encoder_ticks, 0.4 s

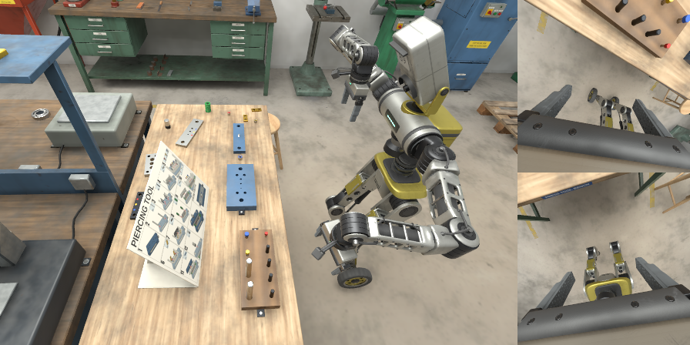R joints 128 25 -82 111 131 -98 91, 276 -45 333, 0 0 -100, 0 -100 0, 110. L joints 83 75 -72 81 97 -98 23, 436 459 158, 4 -19 -98, 27 -94 20, 110. Torso joints 420. Base. Camera 708 841 921, -8 -68 -73, -100 6 5
3504,2329,1113,3306,3540,931,3089,110,2993,2904,1231,2972,3155,938,2310,110,420,0,0,2048

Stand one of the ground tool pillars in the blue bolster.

3506,2328,1114,3304,3541,929,3088,110,3128,2838,1076,2934,3112,931,2285,110,419,0,0,2048
